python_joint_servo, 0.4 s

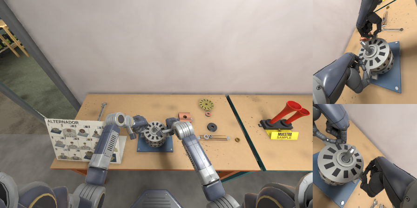R joints 12 6 -33 91 -2 -59 9, 478 -77 117, 0 1 -100, 98 22 1, 0, tips 17 35 106, 18 56 108, 7 44 64, -10 41 57, -22 40 51. L joints 15 13 -23 83 32 -69 -49, 479 89 117, 0 0 -100, -61 79 0, 0, tips 18 -34 106, 19 -55 108, 7 -44 64, -10 -41 57, -21 -41 52. Torso joints 804. Base. Head 0 50. Camera 109 0 811, 64 0 -77, 0 -100 0
right.servo_j([0.215, 0.100, -0.571, 1.586, -0.038, -1.024, 0.166])
right.gripper.move(0.000)
right.move_thumb(0.017, 0.035, 0.106)
right.move_index(0.018, 0.056, 0.108)
right.move_middle(0.007, 0.044, 0.064)
right.move_ring(-0.010, 0.041, 0.057)
right.move_little(-0.022, 0.040, 0.051)
left.servo_j([0.266, 0.230, -0.404, 1.446, 0.564, -1.207, -0.850])
left.gripper.move(0.000)
left.move_thumb(0.018, -0.034, 0.106)
left.move_index(0.019, -0.055, 0.108)
left.move_middle(0.007, -0.044, 0.064)
left.move_ring(-0.010, -0.041, 0.057)
left.move_little(-0.021, -0.041, 0.052)
torso.move(0.804)
base.move(0.000, 0.000, 0.000)
head.move(0.001, 0.872)

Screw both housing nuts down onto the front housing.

right.servo_j([0.202, 0.102, -0.577, 1.584, -0.070, -1.031, 0.214])
right.move_thumb(0.018, 0.042, 0.102)
right.move_index(0.021, 0.046, 0.103)
right.move_middle(0.007, 0.044, 0.063)
right.move_ring(-0.011, 0.043, 0.056)
right.move_little(-0.022, 0.042, 0.051)
left.servo_j([0.269, 0.239, -0.403, 1.433, 0.585, -1.219, -0.887])
left.move_thumb(0.018, -0.043, 0.102)
left.move_index(0.020, -0.047, 0.103)
left.move_middle(0.007, -0.045, 0.063)
left.move_ring(-0.010, -0.042, 0.056)
left.move_little(-0.021, -0.042, 0.051)
